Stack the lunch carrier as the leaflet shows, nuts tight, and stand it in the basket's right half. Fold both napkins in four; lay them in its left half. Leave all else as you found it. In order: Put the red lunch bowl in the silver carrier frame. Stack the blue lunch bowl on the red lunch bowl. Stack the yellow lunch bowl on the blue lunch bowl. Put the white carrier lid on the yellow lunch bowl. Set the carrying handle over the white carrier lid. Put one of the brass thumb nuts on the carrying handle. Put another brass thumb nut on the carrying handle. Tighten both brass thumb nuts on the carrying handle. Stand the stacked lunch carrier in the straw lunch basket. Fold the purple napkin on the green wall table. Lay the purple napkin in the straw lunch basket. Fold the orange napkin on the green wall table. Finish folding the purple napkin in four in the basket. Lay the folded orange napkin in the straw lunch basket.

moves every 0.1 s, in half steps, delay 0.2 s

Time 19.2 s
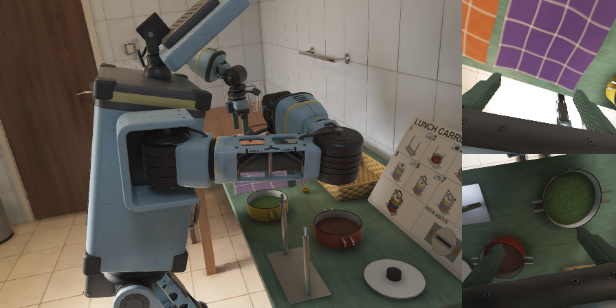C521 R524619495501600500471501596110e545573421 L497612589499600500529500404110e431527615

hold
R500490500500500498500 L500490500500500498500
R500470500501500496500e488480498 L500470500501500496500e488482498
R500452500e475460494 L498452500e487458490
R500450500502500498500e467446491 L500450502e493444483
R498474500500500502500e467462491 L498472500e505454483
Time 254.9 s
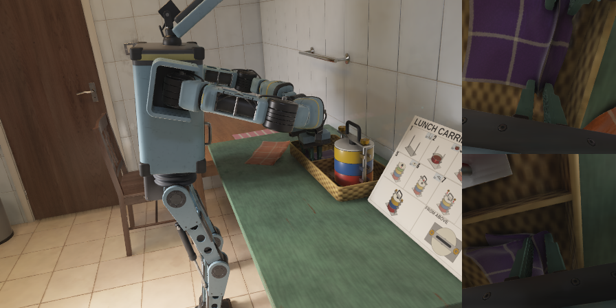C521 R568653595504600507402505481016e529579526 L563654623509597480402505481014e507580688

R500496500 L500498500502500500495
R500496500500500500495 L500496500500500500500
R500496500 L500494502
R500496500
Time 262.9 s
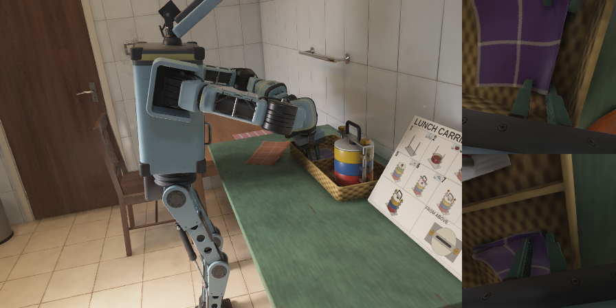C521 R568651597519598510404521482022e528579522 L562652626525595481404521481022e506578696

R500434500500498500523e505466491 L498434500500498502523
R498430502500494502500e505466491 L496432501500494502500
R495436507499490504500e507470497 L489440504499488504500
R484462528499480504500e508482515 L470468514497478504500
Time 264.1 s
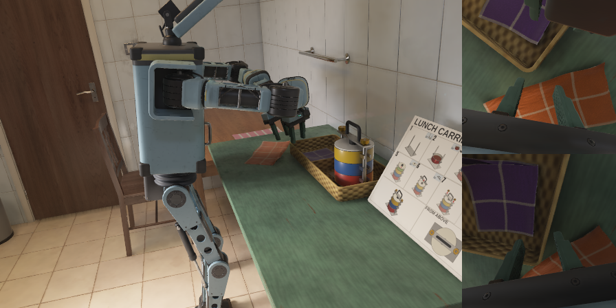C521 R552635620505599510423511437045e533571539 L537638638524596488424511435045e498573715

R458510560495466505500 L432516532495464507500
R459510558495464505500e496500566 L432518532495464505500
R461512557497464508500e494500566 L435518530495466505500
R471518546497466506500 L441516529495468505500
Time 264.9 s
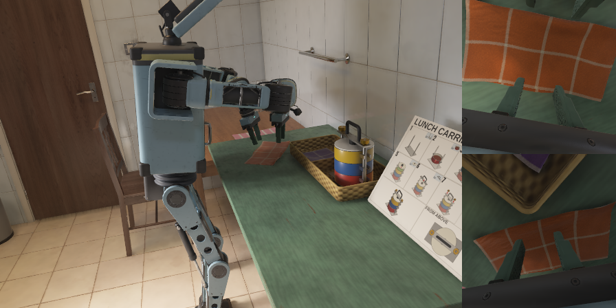C521 R538643640494600503462501407045e531575563 L511644650521597492464501407045e483581728

R500506500
R500500500500500500500
R500500500
R500502500 L502502500
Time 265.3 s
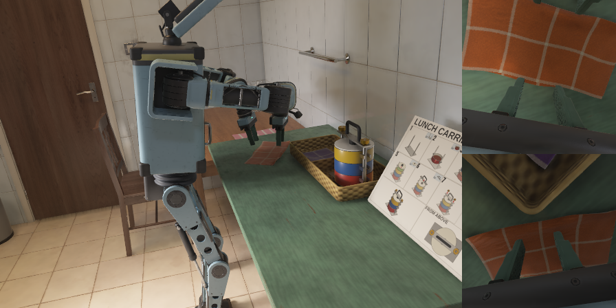C521 R538645640494600503466500406045e530576564 L510645651521598492466500406045e482582729

R500514500 L504512499
R500526500500502500500 L506526499500502500500
R500534502 L508534499498504500500
R500534502500502500500 L508536499e498508498
R500530500 L506532501
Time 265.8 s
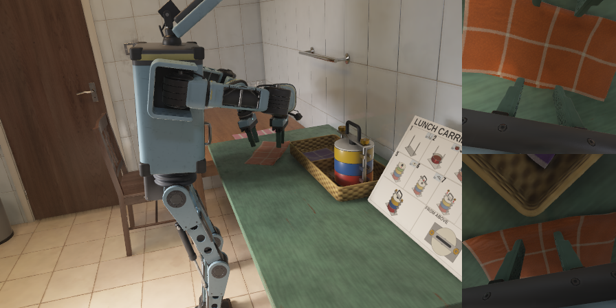C521 R538649640494600503465500406045e529579564 L511649650521597492465500406045e482584729

R500524500500502500500 L502524500
R500514500 L498514500
L498504500
hold
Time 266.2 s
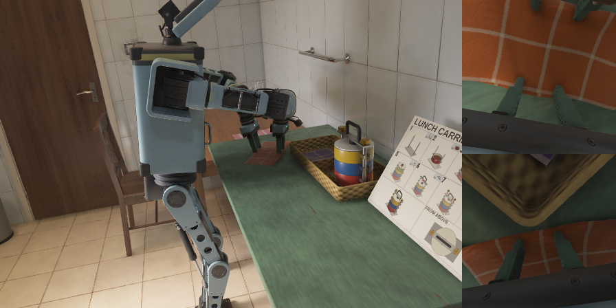C521 R537655641493600503464500407045e528581565 L512655651521597491464499407045e481586728

hold
R500502500 L500502500
R500504500 L502504500
R498506500 L502504500
R498506500 L502506500
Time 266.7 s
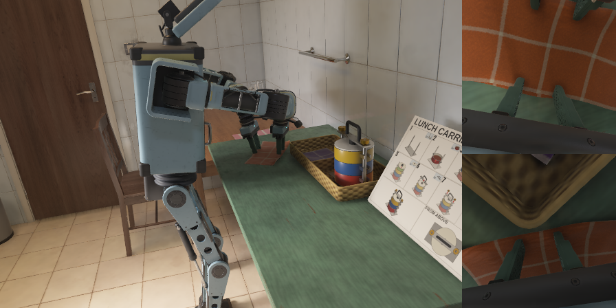C521 R538655641494600503464500407045e528582565 L512655650521597491464499407045e481586728

R500506500
L500504500
hold
R500506500
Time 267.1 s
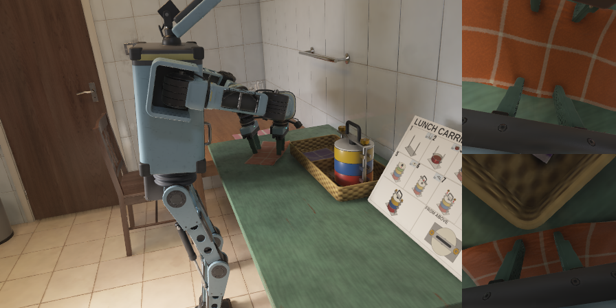C521 R537656641494600503464501407045e528582565 L512655650521597491464499407045e481586728

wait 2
R500506500498500500490 L502504500500502502490
R500506500498500500490 L502506500500502502490
R500506498500500500490 L502506500500500500490
R500506498500500502490 L500506500500498500490
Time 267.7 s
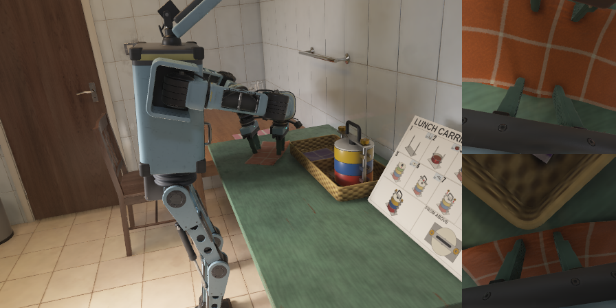C521 R537656641494600503464501407035e528582566 L512655650520598491464499407035e481585728

R500506498500500502492 L500506500500500502492
R502506498498500500490 L500506500500500502490
R502506498500500500490 L500506502500500500491
R500506498500500500492 L500506502500500500492
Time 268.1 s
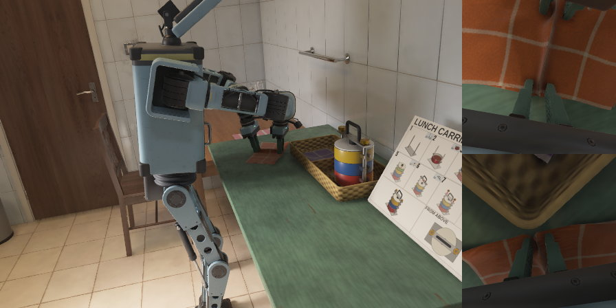C521 R537656641494600503464501407016e528582565 L512655650520598491464499407015e482586728

R500506498500500500495 L500504500500500500495
L500504500
R502504498 L500502502
R502502498 L500500502
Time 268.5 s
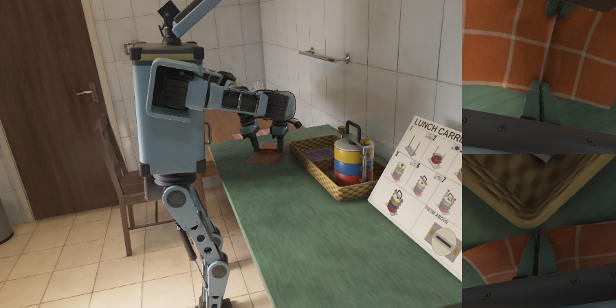C521 R537656641494600503464501407005e528582565 L512655650520598491464499407003e481586728

R504498499 L500498502
R504496499 L498496502502500502500
hold
hold
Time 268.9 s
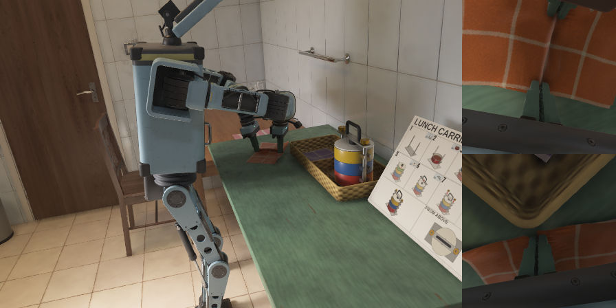C521 R537656641494600503464501407002e528582565 L512655651520598491464499407003e482585728

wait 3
L498500500
hold
R500496500 L498496500
R500478500498500500500 L498478500500500500500
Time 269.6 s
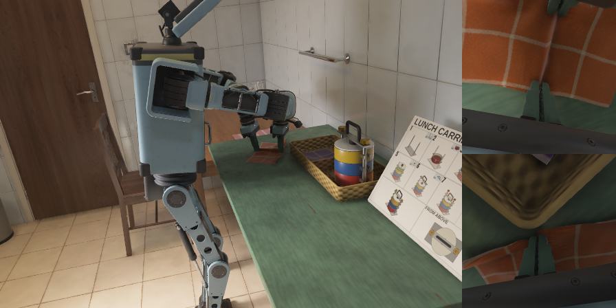C521 R538655641494600503464501407002e528582565 L512655651520598491464499407003e482585728

R500458500 L498454502
R500436500 L500430502
R502420498 L500416502502502498500
R501416496500504500500 L502412502502508498500e515448506
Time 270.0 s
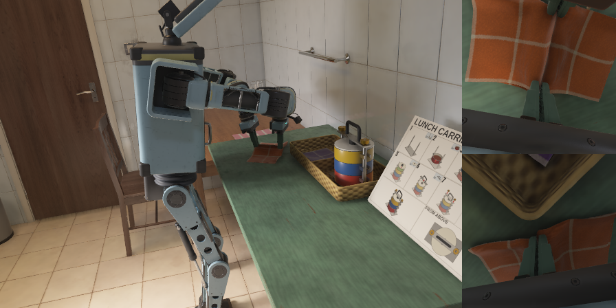C521 R537647641494600502464500407002e530578564 L512645651520598491464499407003e482581729

R501416494500510498500e514452486 L505412505504516499500e513442508
R501414492502518498500e513452480 L511412508506524499500e509442507
R502412490505524497500e510454473 L517412509507528497500e505442507
R504418484507528497500 L527418506507530497500
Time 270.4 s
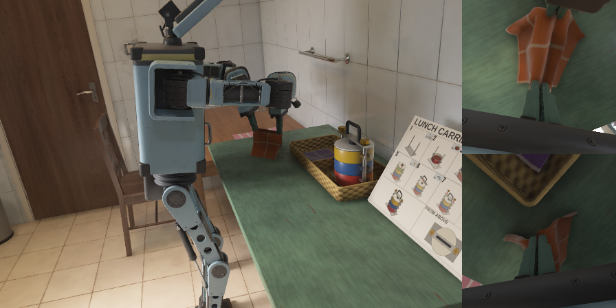C521 R538628640496600504457502410002e532568561 L513625652521597492453503412003e485569731

R511420483507528497500 L540426502509532495500
R525436480507530493500 L561448495509532491500
R542452474508532489500 L580468492510532487500
R557470472510530487500 L589482489510530485500
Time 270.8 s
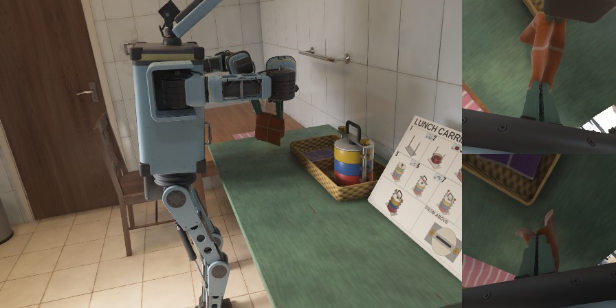C521 R541611636501600510438508422002e534560553 L522610653524597492434510425003e487559730

R565482470510530487500 L591486486510530485500
R570488466510530487500 L591490486510530485500e527488468
R572490467510530485500 L591492486510528485500e525488467
R574492467509530483500 L592494482507526483500e525494467
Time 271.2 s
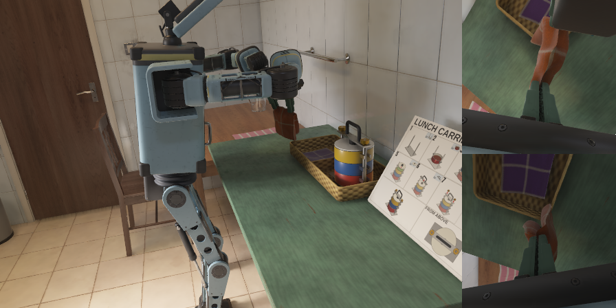C521 R555607629513598516423520439002e535558544 L542607650531595493420522444003e493557724

R574496465509528483500 L590498479505524483500
R578498464507526483500 L590500478505522483500
R580498464505524483500e497496479 L591500474503522482500
R580502464505522483500e498496484 L591502474503520482500
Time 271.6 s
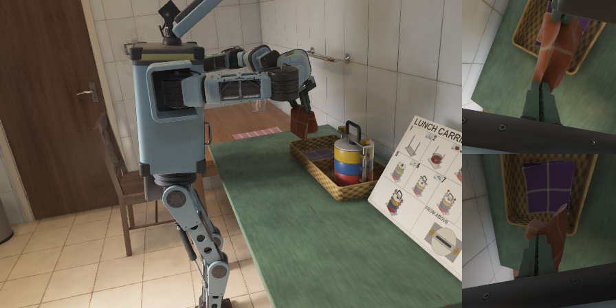C521 R571605622529594518415533458002e534558538 L562606646541591491415534461003e499557716

R580502464505522481500 L589502475503520482500
R582504466503522480500 L589504475503520482500
R584504468503520480500 L590504478503518482500
R585506475503514482500 L592506482501514482500e520510450
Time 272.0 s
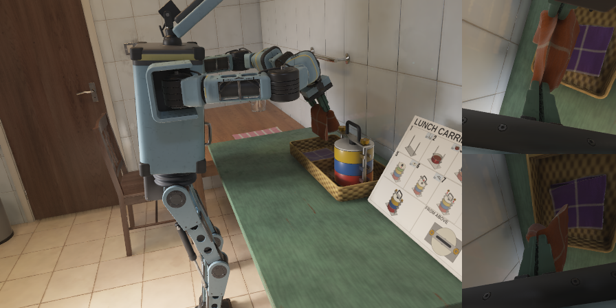C521 R590606614544589515415546474002e534558535 L582607640550585485415546475003e505559706

R586508479503510482500 L594506484501510480500e518510448
R585508485503508480500 L593508488501508480500e519514444
R581510486501506482500 L586510491501506482500e517518440
R564508490500504486500 L570506495500504484500e512516447
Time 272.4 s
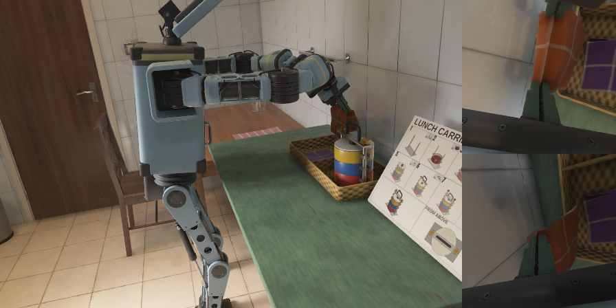C521 R608607610557581513421558483002e534560538 L602608637559578481420557483003e509561694

R546502493502502488500 L551502496500504486500e506510458
R523502497501502494500 L526506500
hold
hold
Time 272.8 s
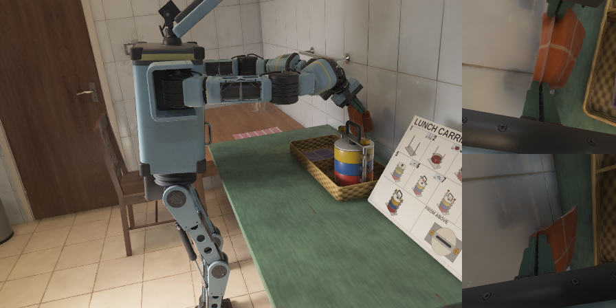C521 R619608608563577512425564485002e534562543 L614609635565573479424564486003e511563685

R500502500
hold
hold
hold
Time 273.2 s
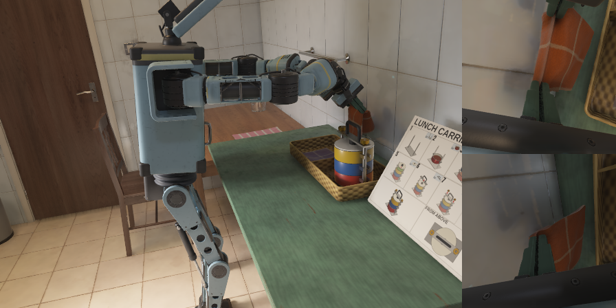C521 R619608608563577512425564485002e534562543 L614610636566573479425564486003e511564685

hold
hold
L500500500
hold
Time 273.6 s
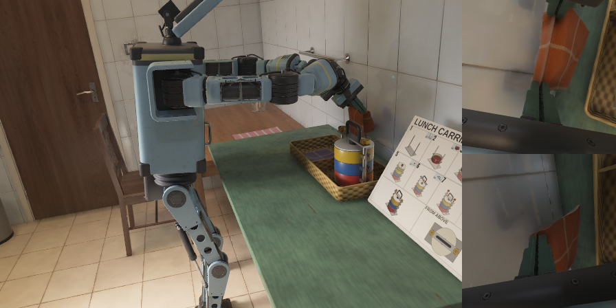C521 R619608608563577512425564485002e534562543 L614610636566573479425564486003e511564685

hold
hold
hold
hold
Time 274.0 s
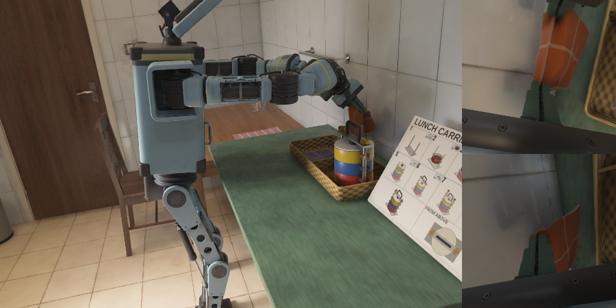C521 R619608608563577512425564485002e534562543 L614610636566573479425564486003e511564685

hold
hold
hold
hold
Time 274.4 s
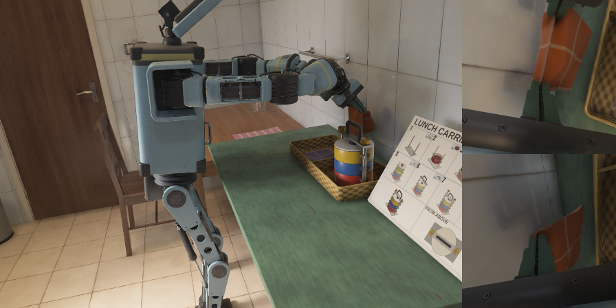C521 R619608608563577512425564485002e534562543 L614610635566573479425564486003e511564685

hold
hold
hold
hold
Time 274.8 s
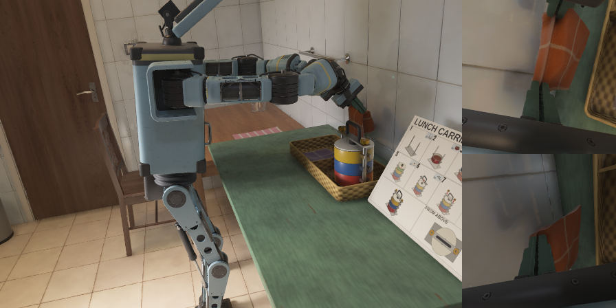C521 R619608608563577512425564485002e534562543 L614610635566573479425564486003e511564685

R498522498 L500522500
R496546497500500502500 L496546501500498502500
R487562494497502504500 L482560497499498506500
R477556492497502504500 L470554495499500506500
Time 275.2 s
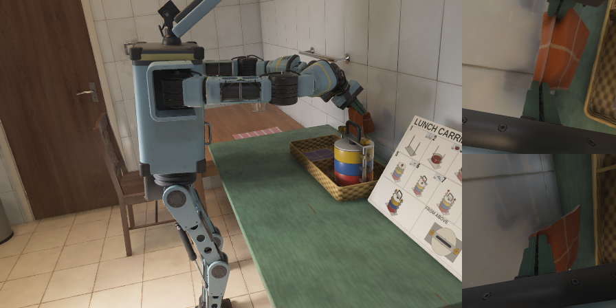C521 R618614608562577512424564485002e534565543 L613615635565573479424563485003e511566684

R457548491495504507500 L454546495499500508500
R441540489492504511500e497506479 L441540491498500512500
R435534486492504515500e497500477 L433534490499498518500
R431530485493502521500 L431532489500496524500
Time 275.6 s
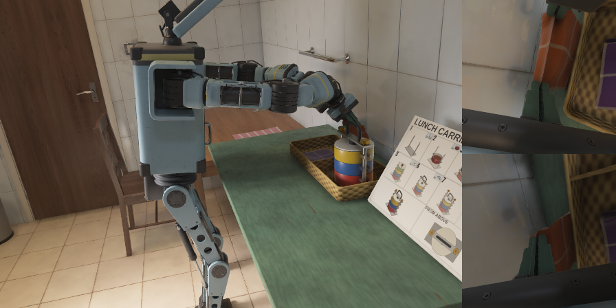C521 R610624606559581508421559484002e533569540 L604625634560577479420558484003e509571690

R429532487494500525500 L431532489500496526500
R431530485496500526500 L433530488502498527500e498498510
R437528488496500524500 L439528489502498525500
R445528489499500520500 L447526492503498521500
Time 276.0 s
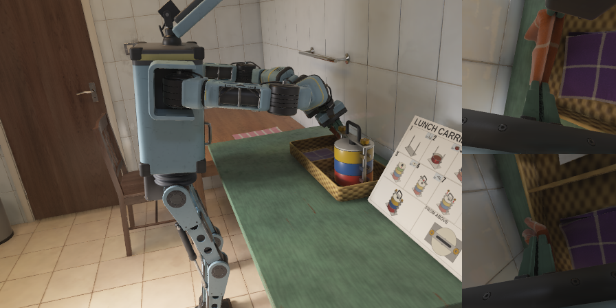C521 R595631603545589504412545483002e533570535 L589632631546586480411543483003e508572693

R449528490501498518500 L451528492502498516500
R451528490502498516500 L453528493502498514500
R453528491502498514500 L453530493504498515500
R455530491502498514500e494508485 L455530491504498515500
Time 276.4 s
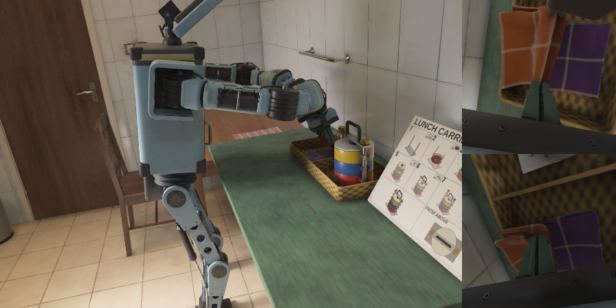C521 R583637601532595504407532482002e532573530 L577637629535592481407532482003e507574694

R461530492502500512500 L461530492500498510500
R466528495503500509500 L467528493499500506500
R466532495503498507500 L466532495499500506500
R471530493505498505500 L468528495499500504500
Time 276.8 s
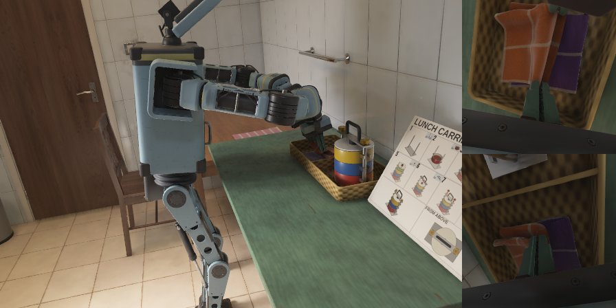C521 R574644599524597506405524482002e530575527 L569644627528594482405524481003e506577695

R475528494506498503500 L474526496
R477524494506498501500 L478526497
R486514496 L488516498e500502502
hold
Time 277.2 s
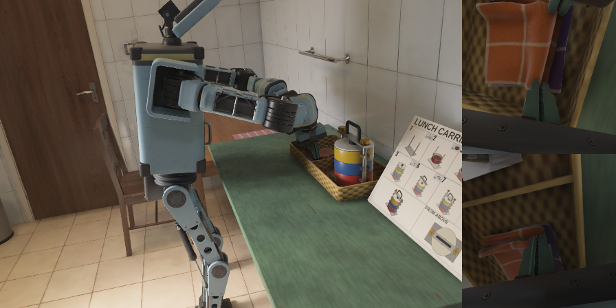C521 R568650598521597511405523481002e528579522 L563650626526595482404523481003e505580696

hold
hold
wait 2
R500502500500500500522 L500500500500500500521
hold
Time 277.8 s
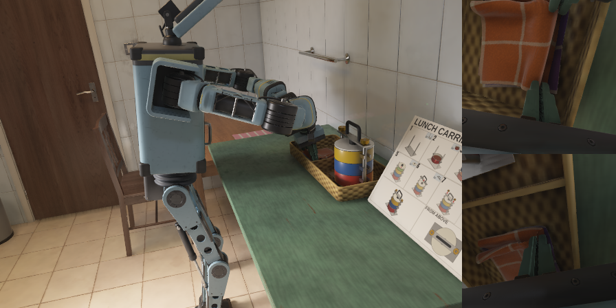C521 R568650598521597511405523481002e528579522 L562650625526595482404523481003e505580696

R500500500
hold
R500498500 L498498500
R500482500 L498482500
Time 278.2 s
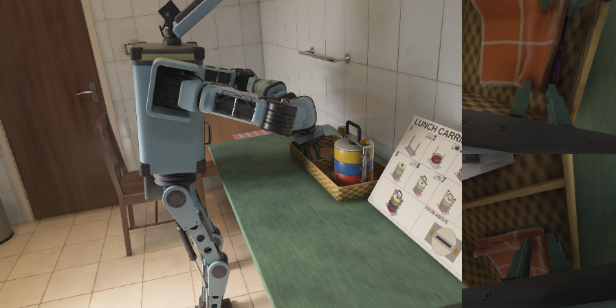C521 R568650598521597511405523481024e528580522 L562651625526595482404523481024e505580696

R500460500 L500460500
R500442502 L500444500
R498436500 L498438500
R500426502 L500426500
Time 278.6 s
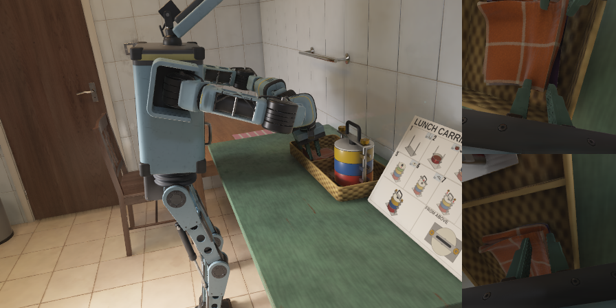C521 R568644598521597511405523481024e528576521 L562645625526595482405523481024e506576698

R500420502e507456495 L500420500
R500414502e507452495 L498414500
R498410500e507454497 L498410500
R498424500 L500424498
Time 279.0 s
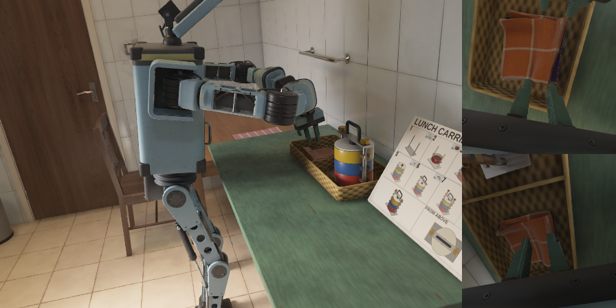C521 R568628598522597511405523481024e530567519 L562628626526595482405523481024e507568700

R500446500 L500446498e504466499
R500474500 L500474498
R502490500 L500492500
hold
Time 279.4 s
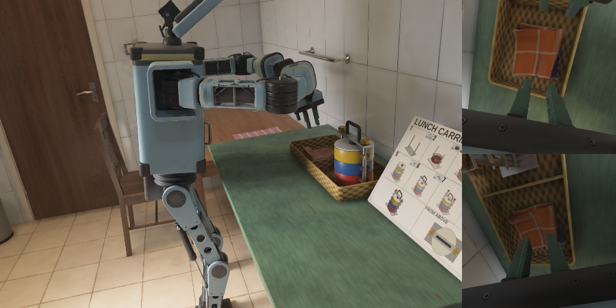C521 R568613598522597511405523481024e530561519 L562613625526595482405523481024e507560700

hold
hold
hold
hold
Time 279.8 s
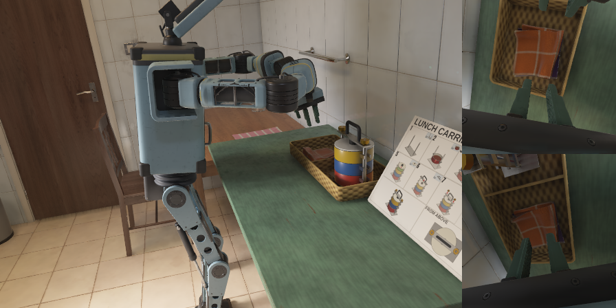C521 R568613598521597511405523481024e530561519 L562613625526595482404523481024e507560700

hold
hold
hold
hold
